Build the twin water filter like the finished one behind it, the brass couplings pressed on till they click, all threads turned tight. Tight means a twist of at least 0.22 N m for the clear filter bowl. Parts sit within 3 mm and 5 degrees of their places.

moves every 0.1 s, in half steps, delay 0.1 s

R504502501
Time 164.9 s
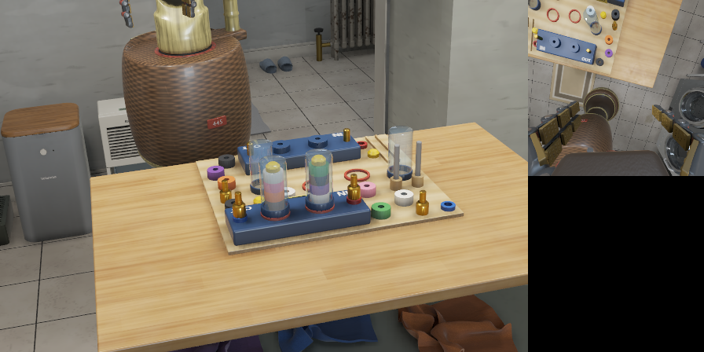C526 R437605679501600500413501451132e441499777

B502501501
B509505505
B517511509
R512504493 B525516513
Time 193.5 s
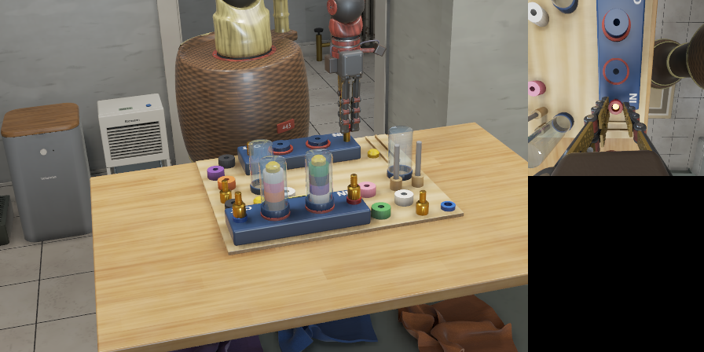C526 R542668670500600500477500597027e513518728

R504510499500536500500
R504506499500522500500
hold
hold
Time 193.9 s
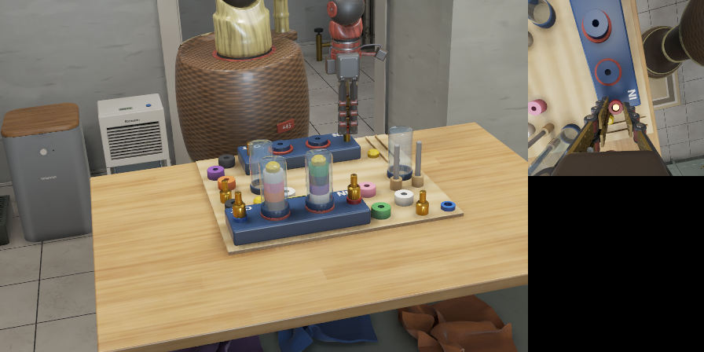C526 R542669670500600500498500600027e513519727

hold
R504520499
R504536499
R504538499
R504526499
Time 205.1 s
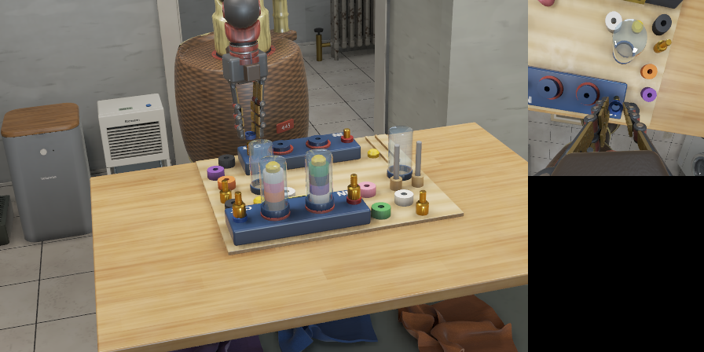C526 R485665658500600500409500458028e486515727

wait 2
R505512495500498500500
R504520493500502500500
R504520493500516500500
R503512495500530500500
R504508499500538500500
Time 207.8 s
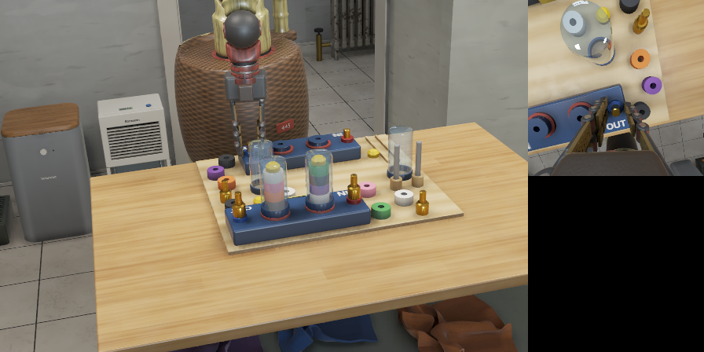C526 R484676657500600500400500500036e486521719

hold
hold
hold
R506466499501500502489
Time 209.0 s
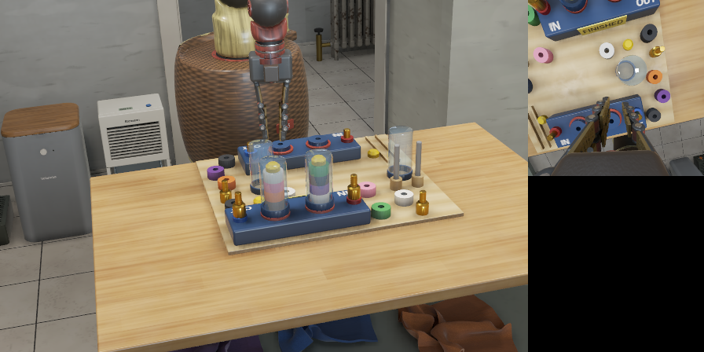C526 R501662645500600501400500499025e493518720

R595504430
R593504430
R594504428
R595506428
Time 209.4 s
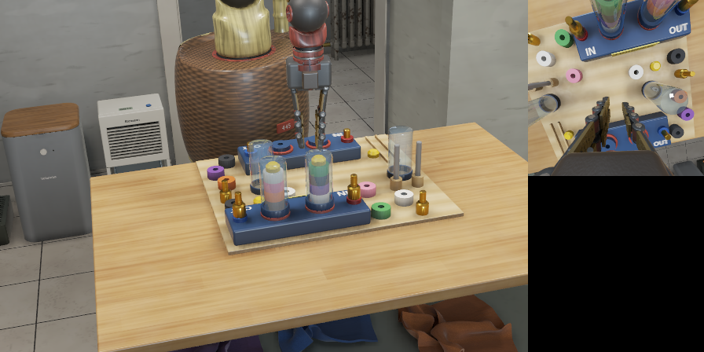C526 R521662630499600500400499498025e502525711

R595506428
R595506428
R594506428
R594504428498498500500
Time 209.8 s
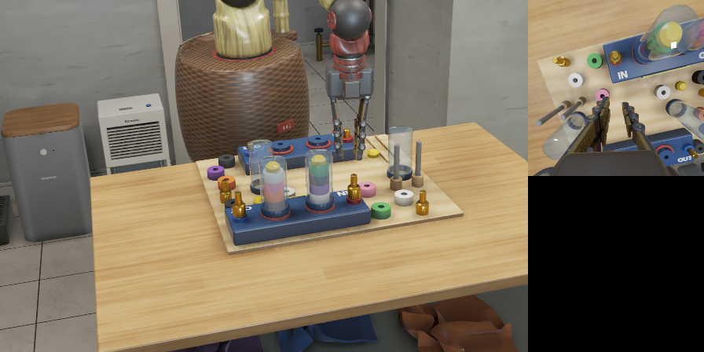C526 R541662616500600500400500498025e512536701

R594506428
R594506428
R593508432
R581512439
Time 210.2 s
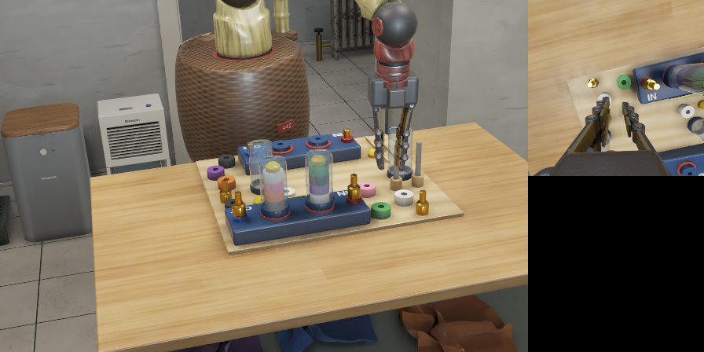C526 R560663601499600501400499497025e523551691

R565520452
R543524467499498498500
R525524481
R512516493
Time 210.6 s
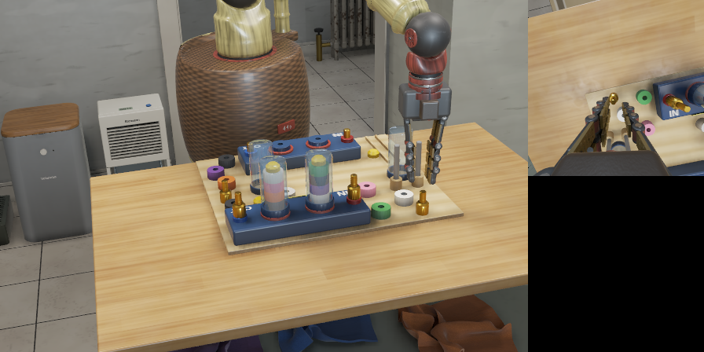C526 R572667593500600501400500496025e531568684

hold
hold
hold
R502506500
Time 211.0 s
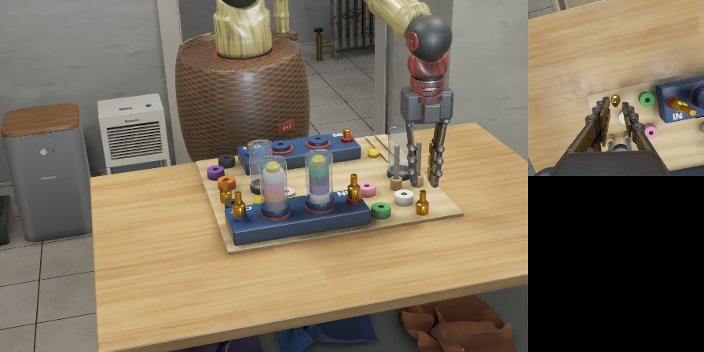C526 R573667592500600500400500496025e531570684

hold
hold
hold
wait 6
R503530503
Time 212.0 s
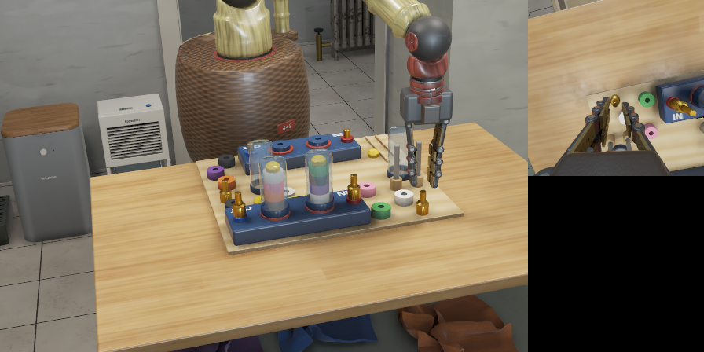C526 R572668592500600500400500496025e531570684

R505554505
R504560507
R506540501
R504522501
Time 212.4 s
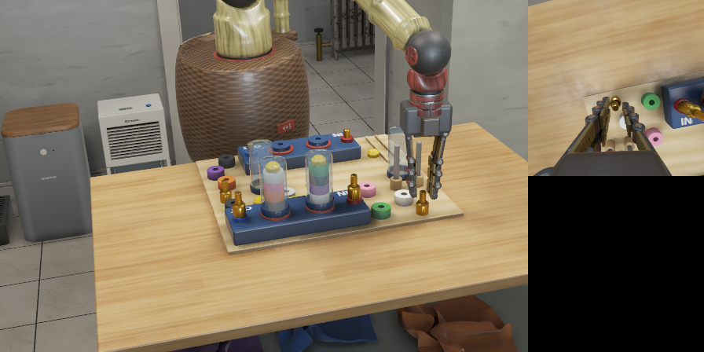C526 R573676593500600500400500496025e532573683

R502510500
hold
hold
R502504499500500502475
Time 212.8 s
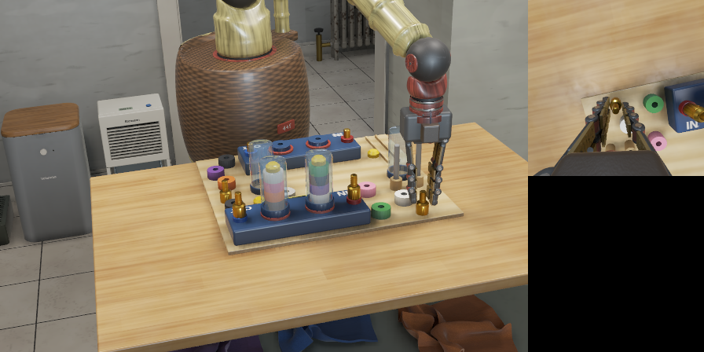C526 R573678593500600500400500496025e532574683

hold
R504504501
hold
hold
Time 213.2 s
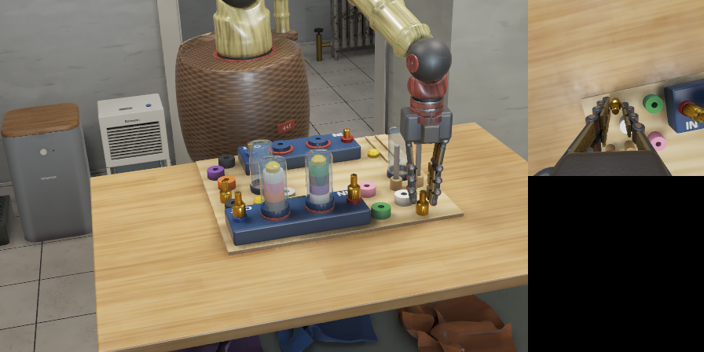C526 R573678593500600500400500496022e532575683

hold
hold
hold
hold
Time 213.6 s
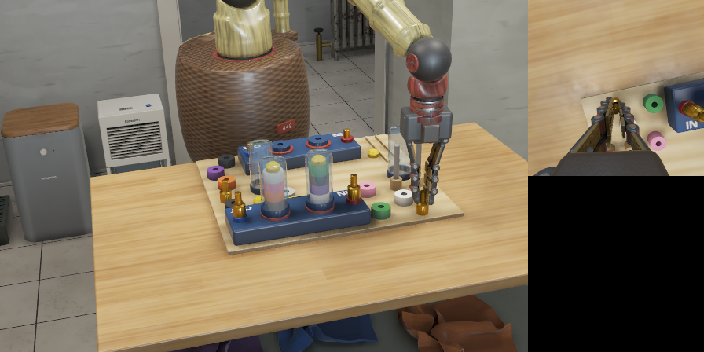C526 R573678593500600500400500496010e532574683

hold
hold
hold
R499476512500498500500
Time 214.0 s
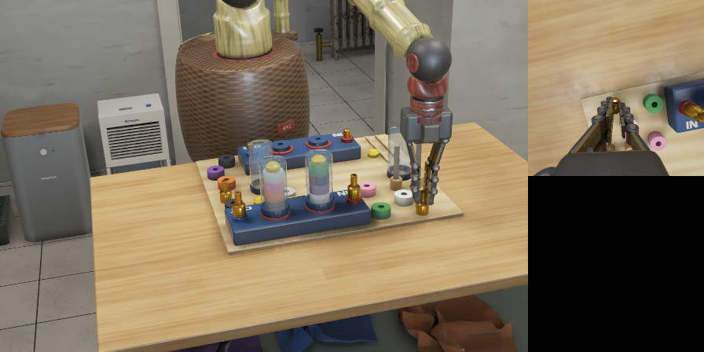C526 R573678593500600500400500496010e532574683

R494446525500496500500
R487420546500492500500
R481420563502492500500
R477420571502492500500
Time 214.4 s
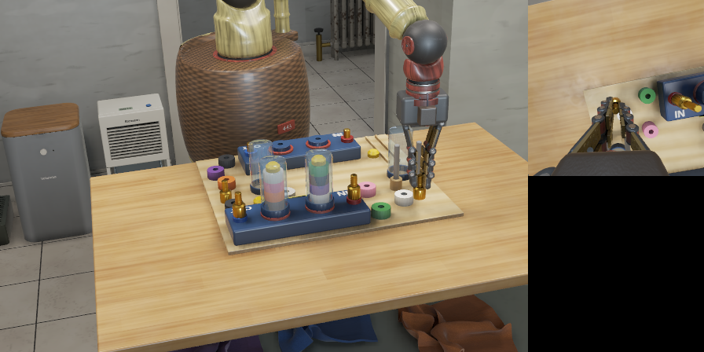C526 R571668598500600499400500493010e530562688

R477424571502492500500
R476432574503490503500
R474446582503490503500
R471466594503492503500
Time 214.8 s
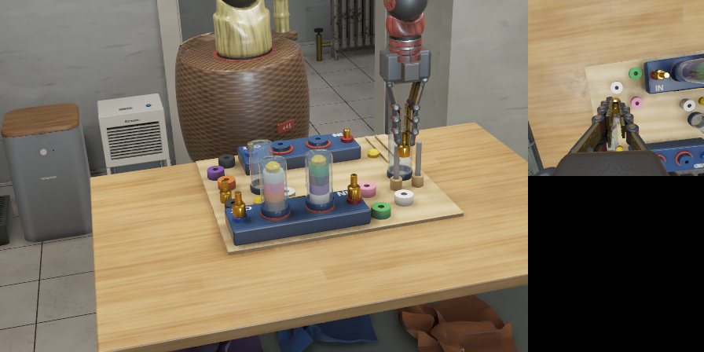C526 R565652613501600499401501486010e524540700

R467484601502492500500
R465502603502490500500
R465514603504490501500
R467528601503492503500
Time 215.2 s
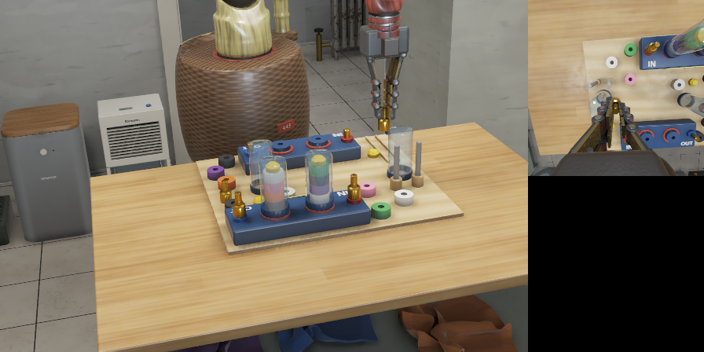C526 R557646633501600498402501480010e518525715

R470534598501492502500
R470536598501490502500
R469534595502490500500
R472532584502492500500
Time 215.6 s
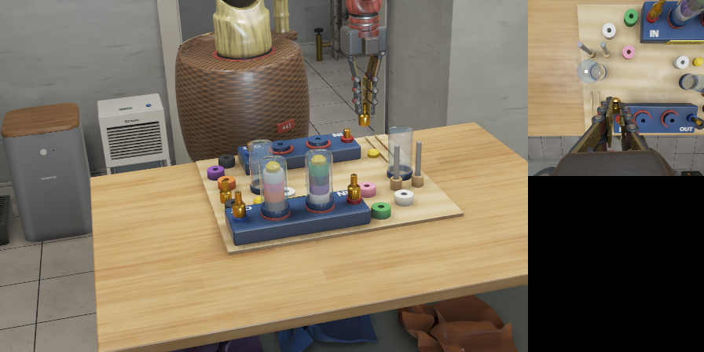C526 R549652654500600499404500473010e513518727

R478530567502492500500
R487526546
R493522529
R499512512
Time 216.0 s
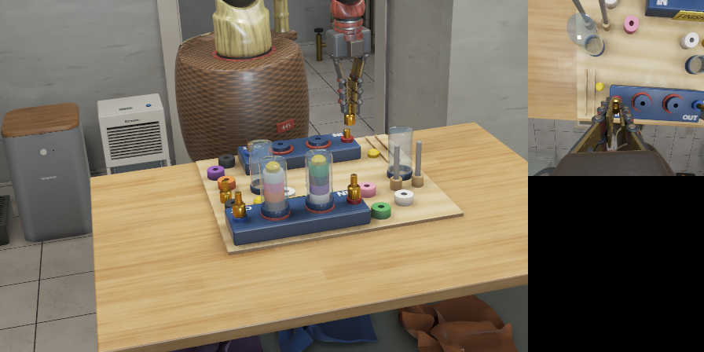C526 R543658669500600499405500468010e510515733

hold
hold
hold
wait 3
R502510499
